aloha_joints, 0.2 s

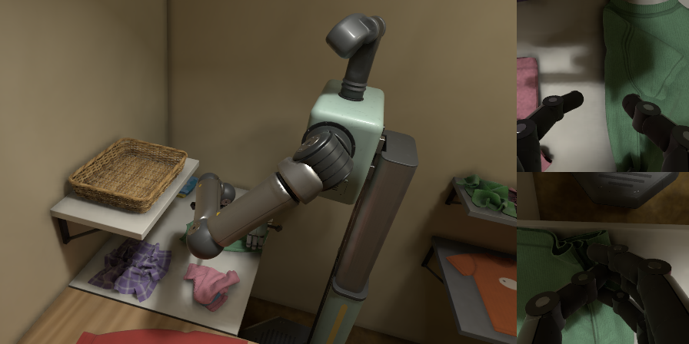R joints -15 11 -29 107 -48 -88 -23, 260 -67 833, -1 0 -100, -20 98 0, 0, tips 0 -4 144, 23 -4 144, 0 8 149, -23 -3 144. L joints 42 23 -77 100 -69 -55 -120, 431 20 905, 26 -11 -96, 6 -99 13, 36, tips 0 28 145, 23 -103 129, 0 -26 146, -23 -101 131. Torso joints 934. Base. Camera 49 944 1833, 20 -82 -53, -94 -31 13
[0.732, 0.409, -1.339, 1.743, -1.207, -0.960, -2.093, 0.29, 0.000, 0.028, 0.145, 0.023, -0.103, 0.129, 0.000, -0.026, 0.146, -0.023, -0.101, 0.131, -0.270, 0.193, -0.514, 1.867, -0.830, -1.528, -0.394, 0.00, 0.000, -0.004, 0.144, 0.023, -0.004, 0.144, 0.000, 0.008, 0.149, -0.023, -0.003, 0.144, 0.934, 0.000, 0.000, 0.000]

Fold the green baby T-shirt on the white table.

[0.733, 0.409, -1.339, 1.742, -1.207, -0.959, -2.094, 0.28, 0.000, 0.028, 0.145, 0.023, -0.103, 0.129, 0.000, -0.026, 0.146, -0.023, -0.103, 0.129, -0.265, 0.197, -0.517, 1.862, -0.828, -1.522, -0.391, 0.00, 0.000, 0.004, 0.140, 0.023, -0.004, 0.144, 0.000, -0.003, 0.144, -0.023, -0.004, 0.144, 0.934, 0.000, 0.000, 0.000]
